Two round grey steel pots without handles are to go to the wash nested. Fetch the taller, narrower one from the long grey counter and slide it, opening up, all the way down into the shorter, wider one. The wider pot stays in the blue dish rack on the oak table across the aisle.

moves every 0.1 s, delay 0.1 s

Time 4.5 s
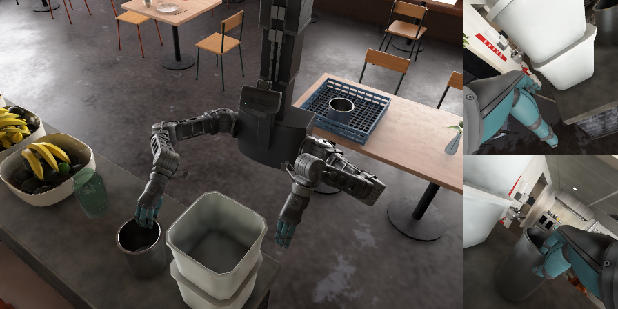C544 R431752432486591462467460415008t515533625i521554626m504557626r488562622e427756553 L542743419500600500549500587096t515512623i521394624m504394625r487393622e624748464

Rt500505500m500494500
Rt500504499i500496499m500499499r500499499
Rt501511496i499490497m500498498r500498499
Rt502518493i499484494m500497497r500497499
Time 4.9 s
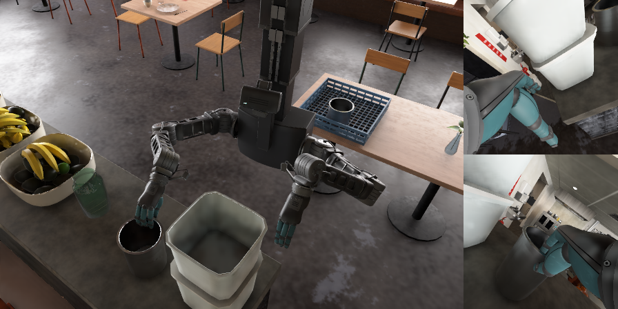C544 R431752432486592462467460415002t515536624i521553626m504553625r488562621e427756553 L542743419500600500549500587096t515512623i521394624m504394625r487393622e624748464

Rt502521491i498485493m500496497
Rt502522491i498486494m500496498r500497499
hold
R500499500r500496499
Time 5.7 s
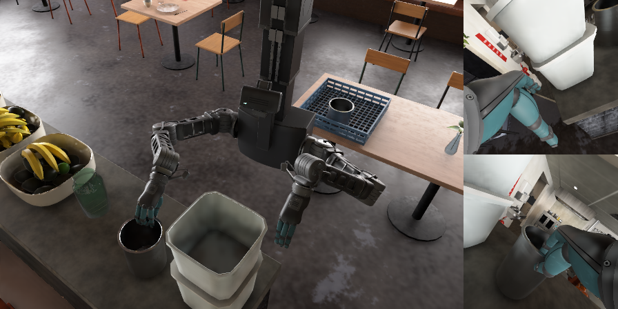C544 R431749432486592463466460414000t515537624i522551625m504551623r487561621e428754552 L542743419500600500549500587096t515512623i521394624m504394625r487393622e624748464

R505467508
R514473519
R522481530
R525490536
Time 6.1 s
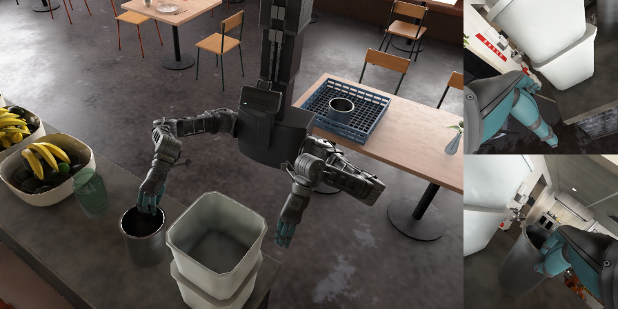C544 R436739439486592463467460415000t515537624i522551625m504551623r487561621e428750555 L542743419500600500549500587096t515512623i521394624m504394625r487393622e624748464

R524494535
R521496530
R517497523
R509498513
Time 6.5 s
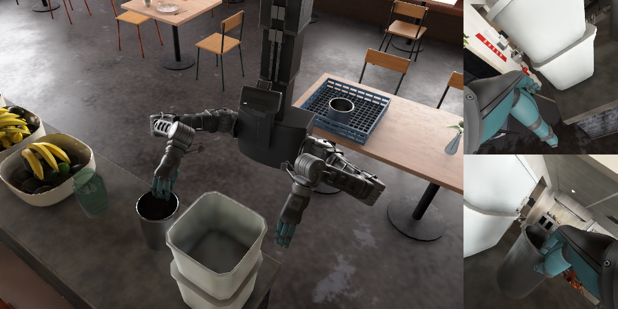C544 R445737452486592462467460415000t515537624i522551625m504551623r487561621e424749562 L542743419500600500549500587096t515512623i521394624m504394625r487393622e624748464

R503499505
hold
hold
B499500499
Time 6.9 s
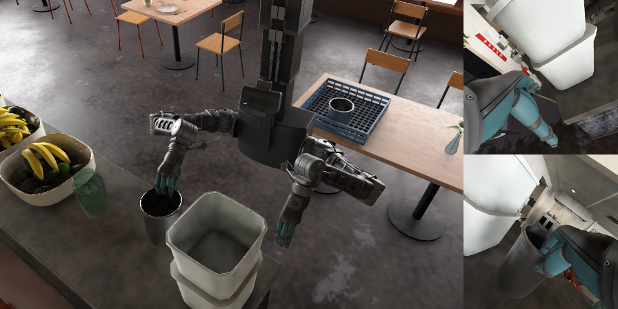C544 R446737453486592463467460415000t515537624i522551625m504550623r487561621e423749562 L542743419500600500549500587096t515512623i521394624m504394625r487393622e624748464

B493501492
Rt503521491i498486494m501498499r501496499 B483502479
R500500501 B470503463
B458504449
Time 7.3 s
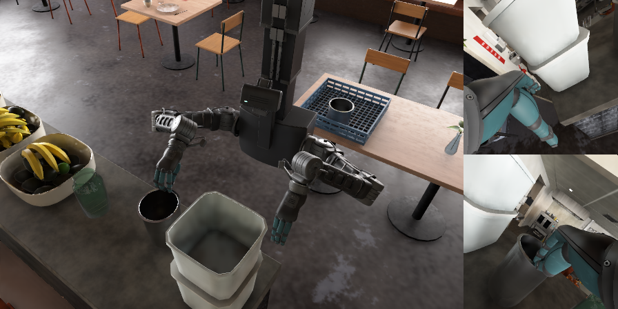C544 R443736464483591463462459417000t515544621i523549625m505551623r488557620e426749575 L537742425500600500554500584096t515512623i521394624m504394625r487393622e621748466

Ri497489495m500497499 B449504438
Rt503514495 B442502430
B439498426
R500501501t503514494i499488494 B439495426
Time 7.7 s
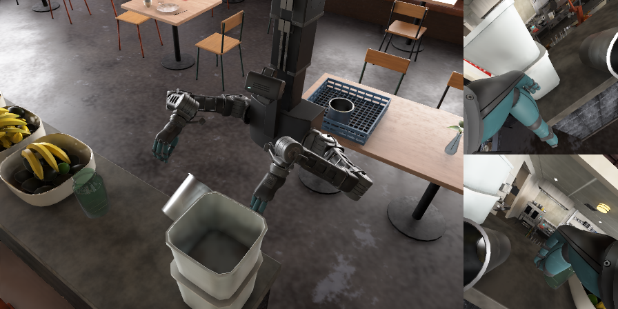C544 R436737507477591467446459426000t514544622i521550625m504551624r488557620e441749619 L520743450500600500569500572096t515512623i521394624m504394625r487393622e610748474

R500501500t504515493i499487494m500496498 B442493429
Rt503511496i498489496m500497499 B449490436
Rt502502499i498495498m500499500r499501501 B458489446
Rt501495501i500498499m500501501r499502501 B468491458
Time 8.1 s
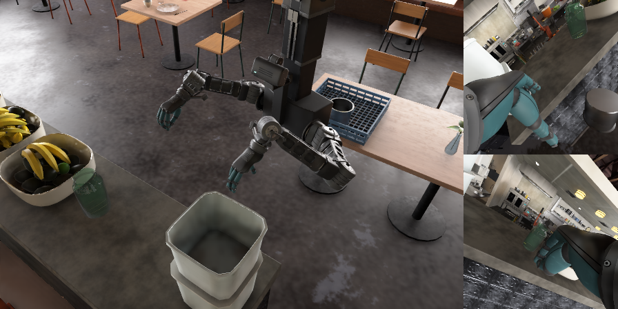C544 R434737553471591472433460437000t513543622i520550625m504551624r488557621e460749661 L506743481500600500582500558096t515512623i521394624m504394625r487393622e599748486

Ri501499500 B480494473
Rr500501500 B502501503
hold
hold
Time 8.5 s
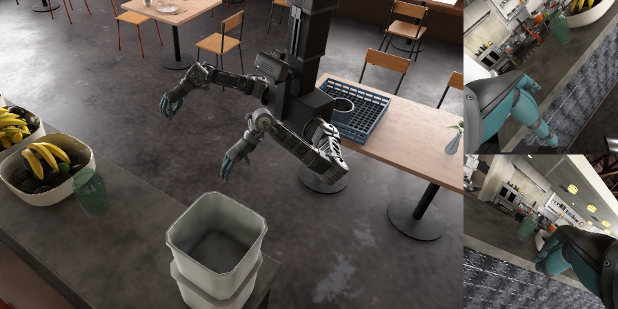C544 R434737558470591472432459439000t513540623i521549625m504552625r487559621e462749666 L504743484500600499583500556096t515512623i521394624m504394625r487393622e598748488

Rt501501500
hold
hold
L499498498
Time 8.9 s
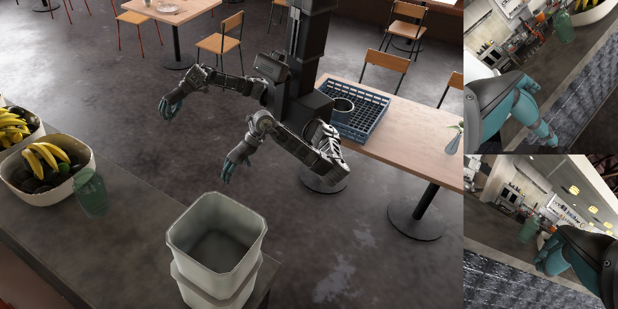C544 R434737558470591473432459439000t513540623i521550625m504552625r487559621e462749666 L504743484500600500583500556096t515512623i521394624m504394625r487393622e597748488

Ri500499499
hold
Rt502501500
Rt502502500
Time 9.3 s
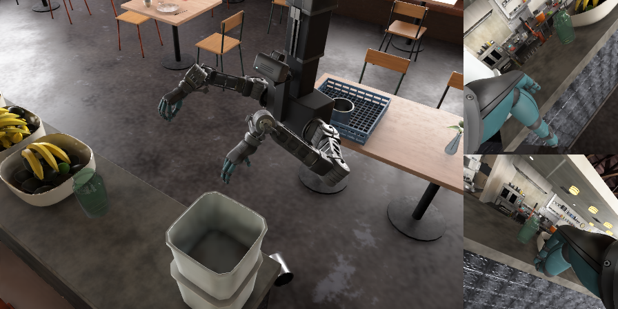C544 R434737558470591473432460439000t513539623i521547625m504552625r487559621e463749666 L504743484500600500583500556096t515512623i521394624m504394625r487393622e597748488

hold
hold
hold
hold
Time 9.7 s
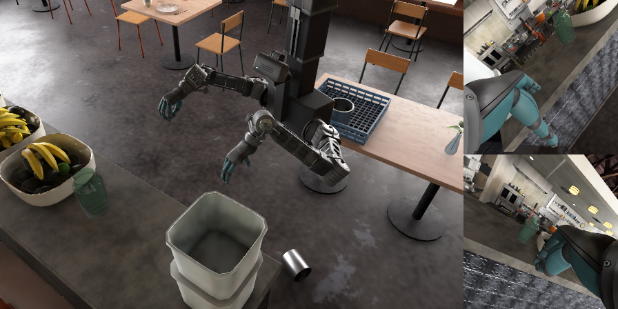C544 R434737558470591473432460439000t513539623i521547625m504552625r487559621e463749666 L504743484500600500583500556096t515512623i521394624m504394625r487393622e597748488

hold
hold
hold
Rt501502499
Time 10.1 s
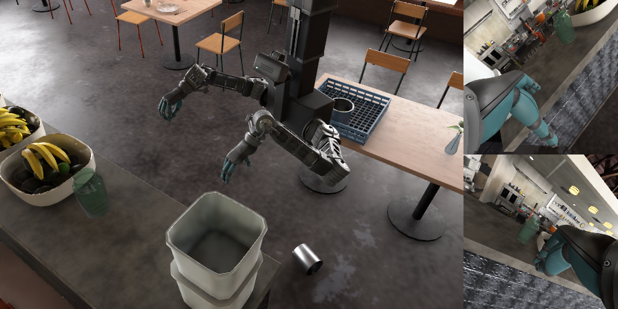C544 R434737558470591473432460439000t513539623i521547625m504552625r487559621e463749666 L504743484500600500583500556096t515512623i521394624m504394625r487393622e597748488

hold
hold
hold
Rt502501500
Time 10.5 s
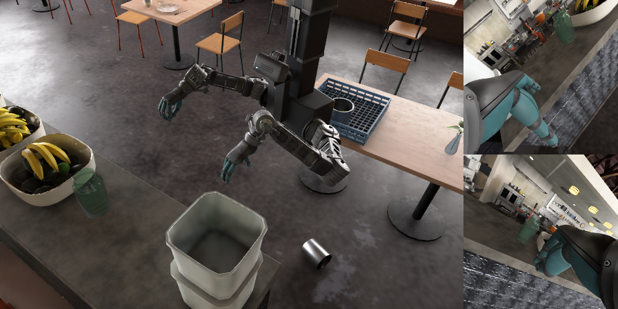C544 R434737558470591473432460439000t513539623i521547625m504552625r487559621e463749666 L504743484500600500583500556096t515512623i521394624m504394625r487393622e597748488

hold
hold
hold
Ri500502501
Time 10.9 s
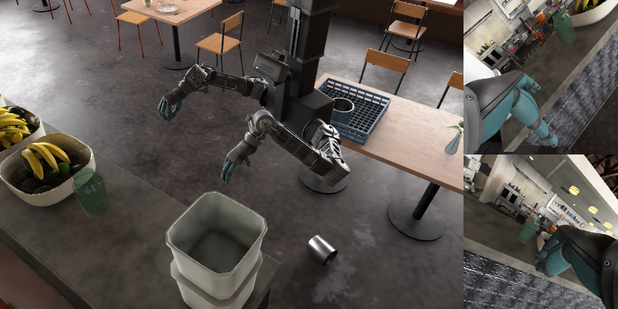C544 R434737558470591473432460439000t513538623i521547624m504552625r487559621e463749666 L504743484500600500583500556096t515512623i521394624m504394625r487393622e597748488

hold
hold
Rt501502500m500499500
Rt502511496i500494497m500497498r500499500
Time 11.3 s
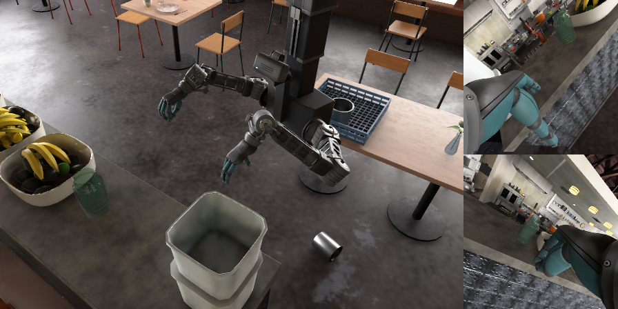C544 R434737558470591473432460439000t514540623i521550625m504552625r487559621e463749666 L504743484500600500583500556096t515512623i521394624m504394625r487393622e597748488

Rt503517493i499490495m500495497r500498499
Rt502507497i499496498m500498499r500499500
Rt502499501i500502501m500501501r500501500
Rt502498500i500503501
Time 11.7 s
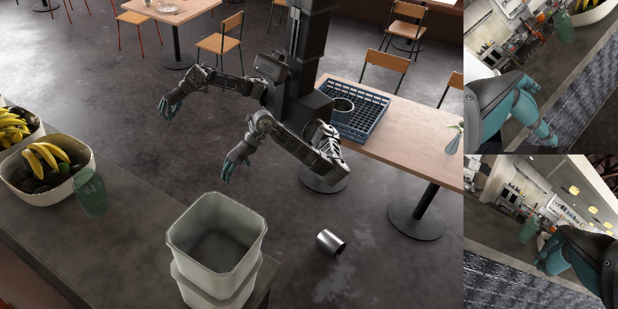C544 R434737558470591473432460439000t513541623i521547625m504550624r487558621e463749666 L504743484500600500583500556096t515512623i521394624m504394625r487393622e597748488

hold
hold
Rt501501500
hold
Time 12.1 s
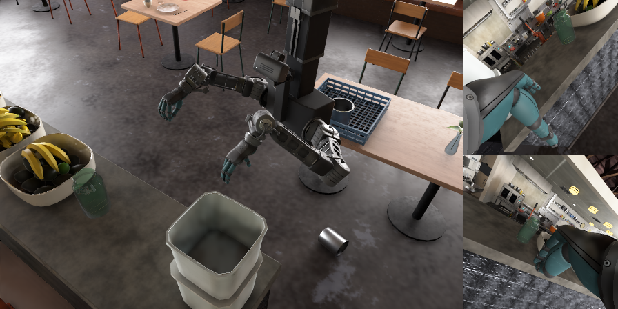C544 R434737558470591473432460439000t513539622i521548625m504551625r487559621e463749666 L504743484500600500583500556096t515512623i521394624m504394625r487393622e597748488

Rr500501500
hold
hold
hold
